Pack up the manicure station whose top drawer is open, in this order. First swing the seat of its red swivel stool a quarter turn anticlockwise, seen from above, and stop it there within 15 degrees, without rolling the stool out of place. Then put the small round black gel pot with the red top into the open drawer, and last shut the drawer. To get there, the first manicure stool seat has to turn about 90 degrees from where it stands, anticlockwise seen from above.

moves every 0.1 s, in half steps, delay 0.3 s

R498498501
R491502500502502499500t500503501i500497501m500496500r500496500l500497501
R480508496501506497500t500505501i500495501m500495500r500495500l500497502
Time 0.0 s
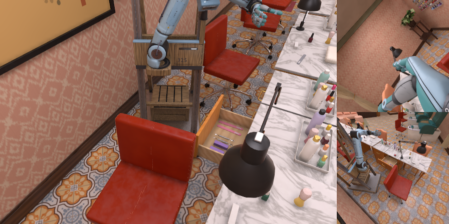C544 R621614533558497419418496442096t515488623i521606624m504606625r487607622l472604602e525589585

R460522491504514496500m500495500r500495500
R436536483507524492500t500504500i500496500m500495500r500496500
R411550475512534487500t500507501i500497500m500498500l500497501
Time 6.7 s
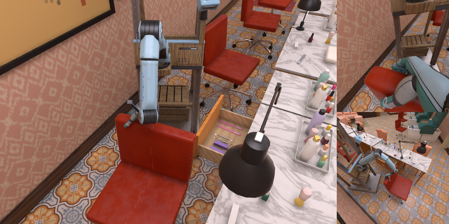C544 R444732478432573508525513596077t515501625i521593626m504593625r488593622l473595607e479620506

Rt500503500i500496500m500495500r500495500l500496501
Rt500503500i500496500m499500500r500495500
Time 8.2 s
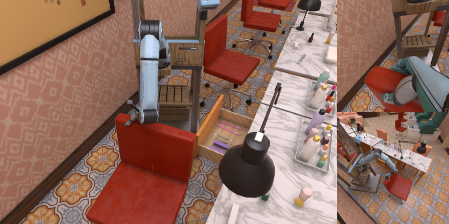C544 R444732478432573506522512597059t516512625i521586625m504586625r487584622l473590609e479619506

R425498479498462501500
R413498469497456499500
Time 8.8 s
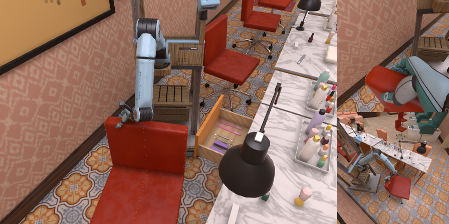C544 R427732472433573487494512599059t517512625i520587625m503586625r487584621l473588609e475618507

R411498428497448499500
R416498421497448499500t499547484i500472496l501500500
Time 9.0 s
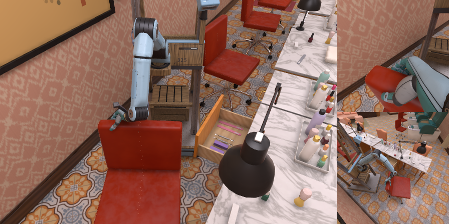C544 R421732469435574480484512598059t517512625i520587625m503586625r487584621l473588610e474618508

R422498416497448499500
R429498410497448499500
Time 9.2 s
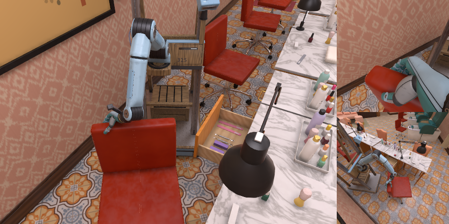C544 R413732463438574472470511595059t517512625i520587625m503586625r487584622l473588610e471618507

R434498403497448499500
R441498400497448499500
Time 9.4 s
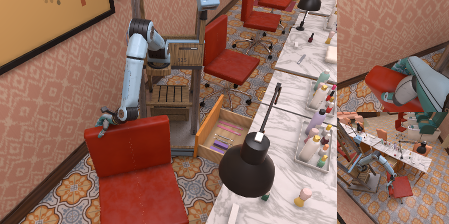C544 R406732456443574463457512589059t517512625i520587625m503586625r487584622l473588609e468619507

R448498396497448499500e474524488
R457498392497448499500
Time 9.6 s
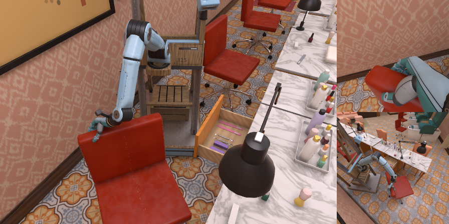C544 R400732448449574456444512582059t517512625i520587625m503586625r487584622l473588609e466620507

R465498390497448499500t498547484m502484498l499500500
R474498385497448499500
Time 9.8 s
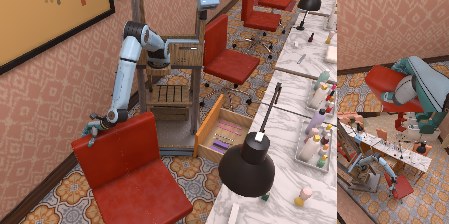C544 R395732440456574449433512574059t517512625i521587625m503586625r487584622l473589609e463622506

R481498386497448499500
R489498385497448499500
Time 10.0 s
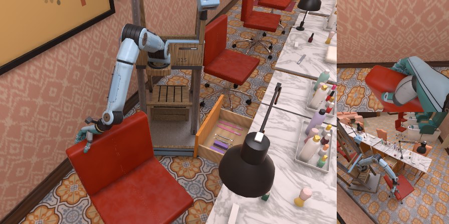C544 R390732428466574442421512561059t517512625i521587625m503586625r487584622l473588609e459626504

R497498390497450499500
R504498400497456499500t497548483
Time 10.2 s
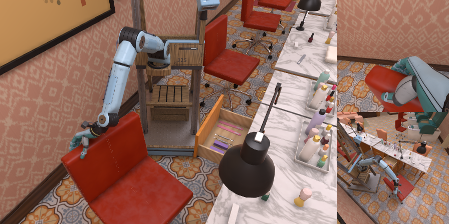C544 R389732421472574439415512552059t517512625i521587625m504586625r487584622l473588610e457627504

R506498417496462497500
R507498438496472497500
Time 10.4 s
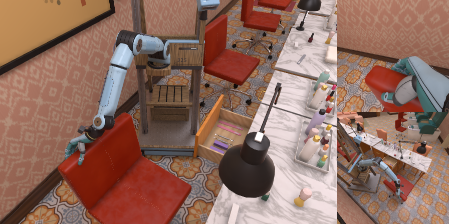C544 R388732409484574435408512537059t517512625i521587625m504586625r487584622l473588610e452632502

R506498459497480499500t498537490i500479498m501488498r501495499l500501500
R506498477497488499500t498513499i500493500m500496500r500498500
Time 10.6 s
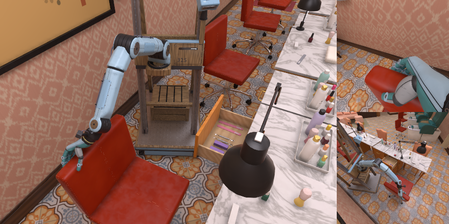C544 R388732403489574434405512528059t517512625i521587625m504586625r487584622l473588610e451634501

Rt501500500i500501500m500501500r500501500
Rt500499500
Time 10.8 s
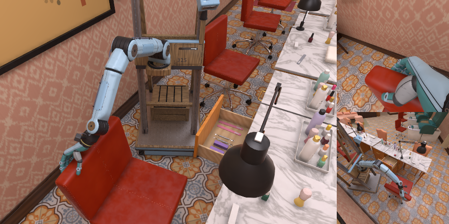C544 R389732398494574433403512521059t517512625i521587625m504585625r487584622l473588610e448637501

Ri500501500m500501500r500501500l500501500
Rt499500500i500501500m500501500r500501500
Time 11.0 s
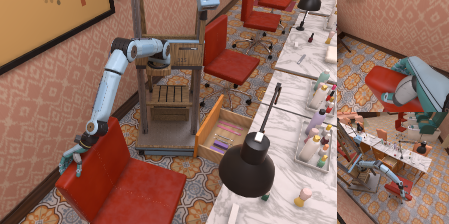C544 R389732396496574432402512518062t517510625i521587625m504586625r487584622l473589609e447638500

Rt499498499i500503500m500503500r500503500l500503499
Rt499495499i500507500m500507500r500507500l500505498
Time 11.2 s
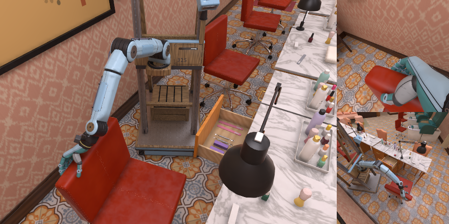C544 R389732395497573432402512518064t518509625i521589625m504587625r487585622l473589609e447638500

R501496502t498491499i500509500m500509500r500509500l499511495
Rt499490500i500510500m500510500r500510500
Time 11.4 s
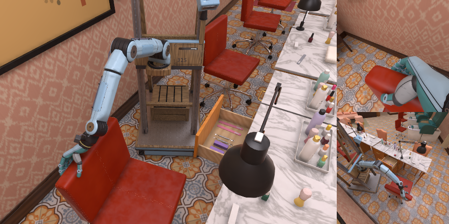C544 R389732395497573432402513517065t517509625i521590625m504588625r487586622l473589609e447638500

Rt499491500i500508499m500509500r500509500
Ri500504500m500505500r500505500l499507497
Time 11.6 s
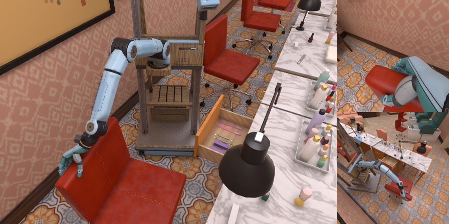C544 R389732395498573432402513517072t517506624i521594625m504592625r487590622l473592608e447638500

Rt499498500i500501500m500501500r500501500
Ri500499501m500498500r500499500
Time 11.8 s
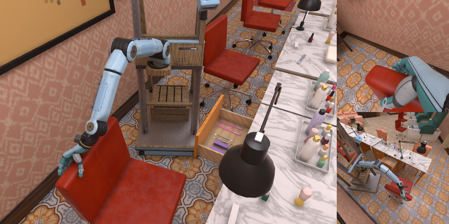C544 R389732395498573432402513517086t516499624i521602625m504599626r487597622l473596606e447638500

Ri500497501m500497500r500498500l499502499
Ri500497501m500497500l499500500
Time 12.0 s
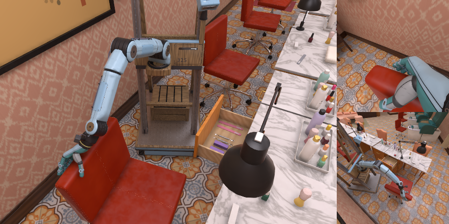C544 R389732395498573432402513517092t515496624i521604625m504602626r487600622l473600605e447638500

Ri500497500m500497500
Ri500497500l500499501
Ri500497500l500499500
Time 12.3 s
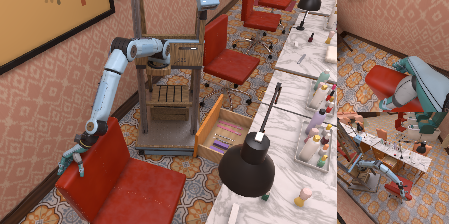C544 R389732395498573432402513517090t515496624i521601626m504599625r487598622l472601604e447638500

R501492502l500499501
R501484502i500499500
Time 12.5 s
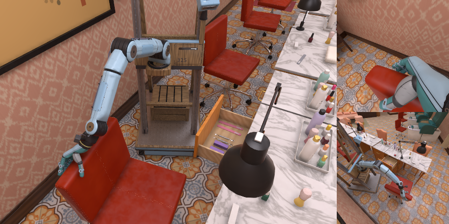C544 R389732395498573432402513517088t515496624i521599626m504598625r487598622l472600605e447638500

R501468502
R501450502
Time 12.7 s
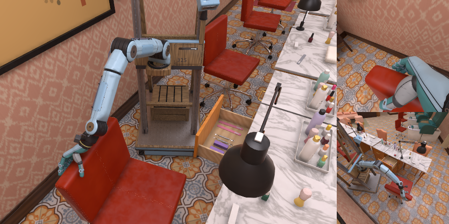C544 R389732395498573432402513517087t515496624i521598626m504597625r487598622l472599605e447638500

R508430503500498500500
R518418505500496500500
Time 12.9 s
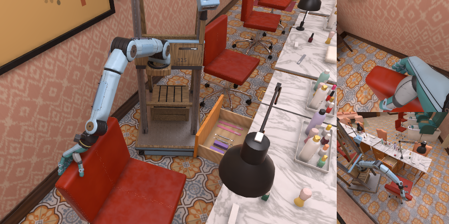C544 R389731395498573432402513517087t515496624i521597626m504597625r487598622l472599605e447638501

R537418511500492500500t500497501i500504500m500503500r500503500l500502499
R559430520500488500500m500504500r500504500l500503499e532434533
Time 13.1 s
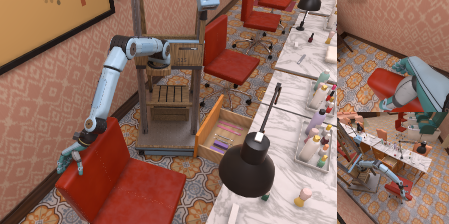C544 R389727395497573432402513517087t515496624i521597626m504597625r487598622l472599605e447636502

R588450528498482501500
R617472533498476501500t500499500
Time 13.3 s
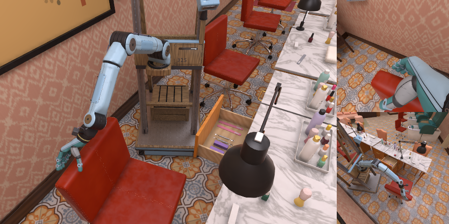C544 R392718396499573432402513515088t515495624i521598626m504598626r487599622l472599605e447629506

R637492541496472502500
R648502545496468502500
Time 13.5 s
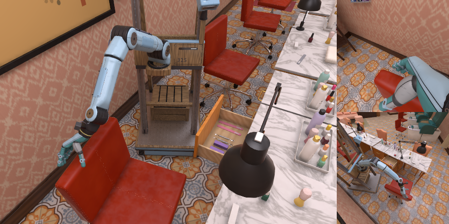C544 R396714397501573432402513513093t515493624i521601626m504600626r487601622l472601604e448626507

R654508549497468499500
R654508549497468499500
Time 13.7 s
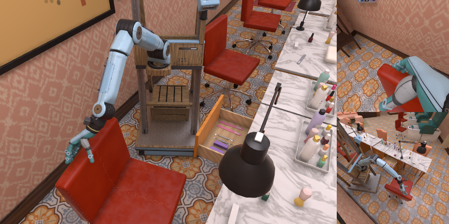C544 R406712400505572431401512505094t515492624i521601626m504601626r487602622l473600605e454620510

R657510547497466499500
R655508546496466502500
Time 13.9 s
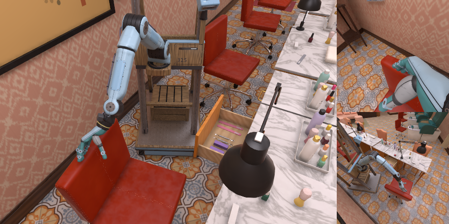C544 R419713404511572431401512496094t515492624i521601626m504601625r487602622l473600605e462615512

R656508545496466502500
R656506545496466500500e501480524
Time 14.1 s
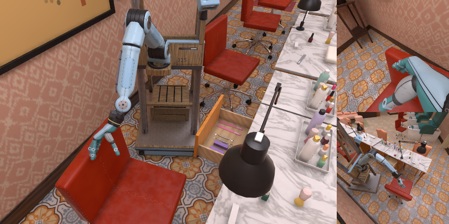C544 R432714408518571432402512487094t515492624i521601626m504601625r487602622l473600605e465611515

R656508545496466500500e503484519
R655508546496466500500
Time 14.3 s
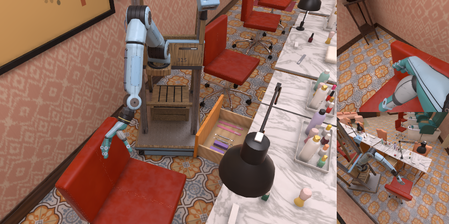C544 R445715412524571433403511477094t515492624i521601626m504601625r487602622l473600605e466608518

R655508546496466500500
R656508545497466499500
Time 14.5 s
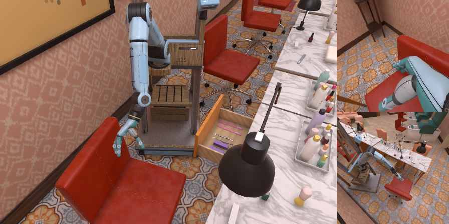C544 R458716415530570435406511468094t515492624i521601626m504601625r487602622l473600605e467606520

R656508545498466501500
R656508545496468502500
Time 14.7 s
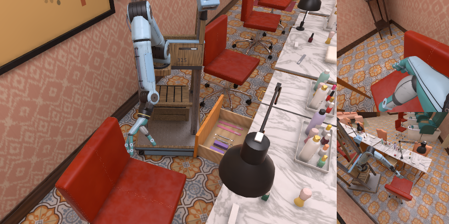C544 R475717420537569438410510457094t515492624i521601626m504601625r487602622l473600605e468605522

R655508546496468502500
R655508546496468500500
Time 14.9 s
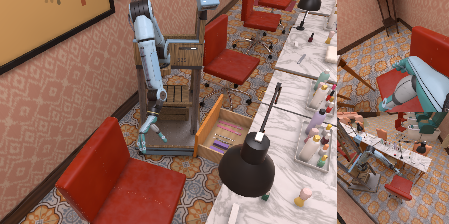C544 R488718424543569442415509448094t515492624i521601626m504601625r487602622l473600605e470604522

R654508544496466500500
R656510545497466499500
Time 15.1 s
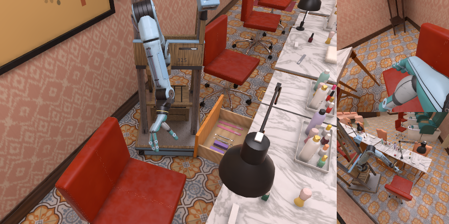C544 R502719428548569445420508440094t515492624i521601626m504601625r487602622l473600605e474604521

R656508545496466500500
R656508545496468502500
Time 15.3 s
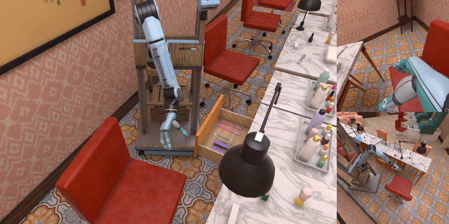C544 R511719431552568448425508435094t515492624i521601626m504601625r487602622l473600605e476604521

R656508545496466502500
R656508545498466501500
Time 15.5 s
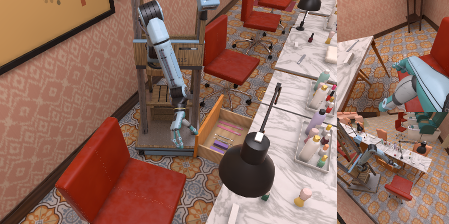C544 R525720434557568453431507428094t515492624i521601626m504601625r487602622l473600605e479605520

R656508543496466500500
R656506543496468500500
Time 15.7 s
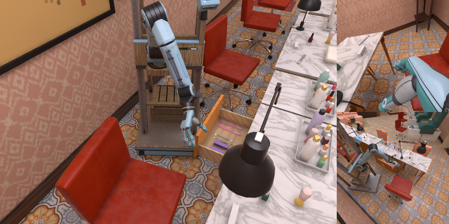C544 R538721438560567458438506421094t515492624i521601626m504601625r487602622l473600605e484607518

R656510543496468500500e558532478
R656508545496468500500e559532480
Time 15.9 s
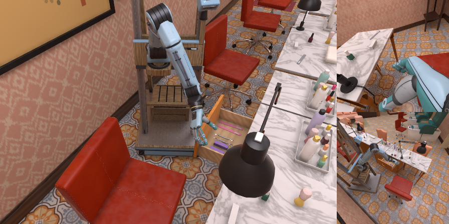C544 R551722442564567464447505416094t515492624i521601626m504601625r487602622l473600605e489608517

R654508544498468501500
R651506543496468502500
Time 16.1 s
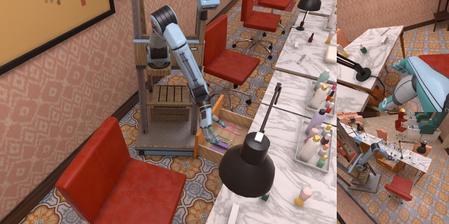C544 R568723447568567470457503410094t515492624i521601626m504601625r487602622l473600605e496611514

R640506540498470501500
R621506536497474499500
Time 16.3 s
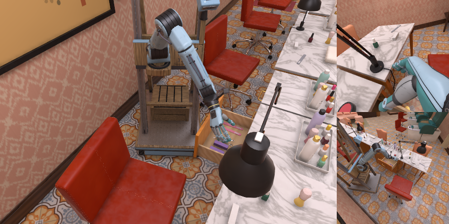C544 R581724451570567476465502406094t515492624i521601626m504601625r487602622l473600605e502614513

R594504527497480499500
R566502521497486499500
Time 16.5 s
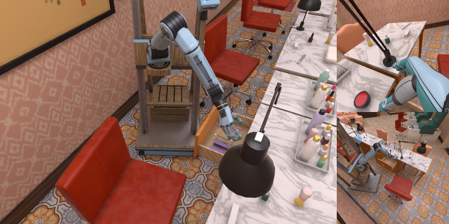C544 R591724453571567480472502404094t515492624i521601626m504601625r487602622l473600605e505616512

R540500513
R519498506500496500500
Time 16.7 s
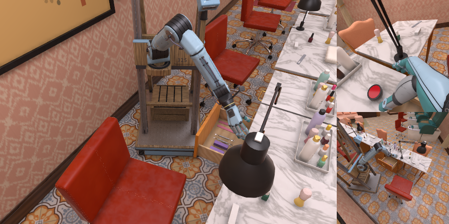C544 R603725457573567486481501402094t515492624i521601626m504601625r487602622l473600605e512620511

R506498504500498500500
hold
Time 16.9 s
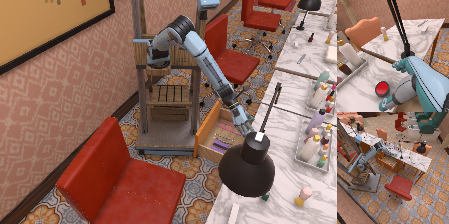C544 R606726458573567488483501401094t515492624i521601626m504601625r487602622l473600605e513620511

hold
hold
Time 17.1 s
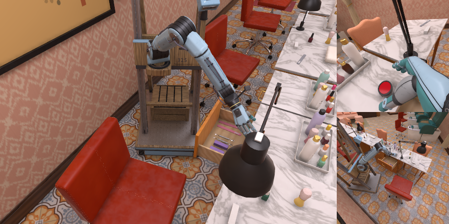C544 R608726459573567489484501401094t515492624i521601626m504601625r487602622l473600605e514621511

hold
hold
R496498502
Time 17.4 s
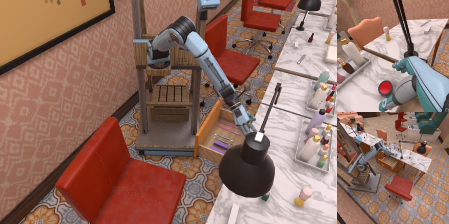C544 R608726459573567489485501401094t515492624i521601626m504601625r487602622l473600605e514621511

hold
R496498502
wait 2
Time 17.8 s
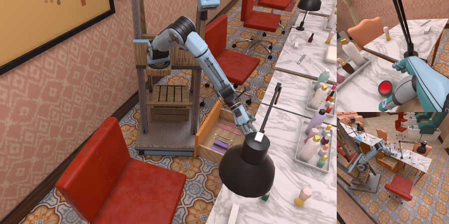C544 R608726459573567489484501401094t515492624i521601626m504601625r487602622l473600605e514621511

Rm500499500
Rt500499500i498502499m500486499r500493500l499500500
Rt500497500i496503499m500457484r500464493l501481505
Rt500496499i495504498m502447461r502443471l505451495
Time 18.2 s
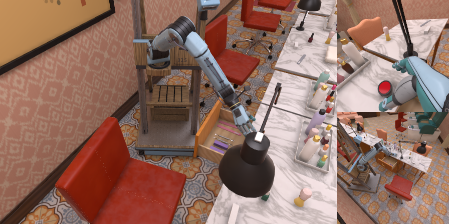C544 R608726459573567489484501401094t515492624i521601626m504601625r487602622l473600605e514621511

Rm502462454r503450449l507441469
Ri498502499m502485466r502475457l504462452
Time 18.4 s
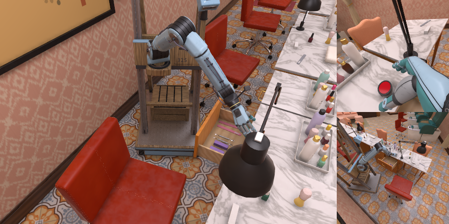C544 R608726459573567489484501401093t515492624i520601626m504598625r487600622l472599605e514621511

Rr501495477l502488464
Rl500502484
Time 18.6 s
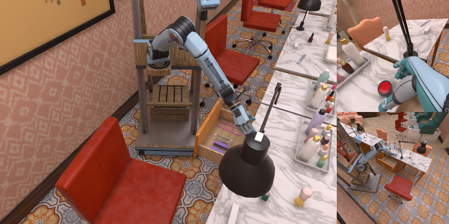C544 R608726459573567489484501401076t515490624i517604625m504559609r487564613l474576610e514621511

Rr501500498l500501496
Rr500500498l500501497
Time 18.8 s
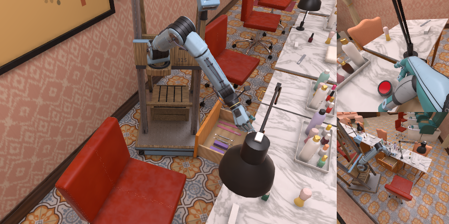C544 R608726459573567489484501401072t515488623i516605624m506545579r490540576l479538578e514621511

R503502501t501503501i500491502r500501496
R508510498t501506502i500487502l501500498
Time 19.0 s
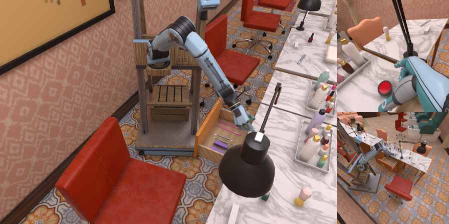C544 R608726459573567489484501401072t515488623i515606624m506544575r490540570l478538563e514621511

R518522496t500509501i500486501
R530534492t500511500i500494500
R536540491t500511500i500496500
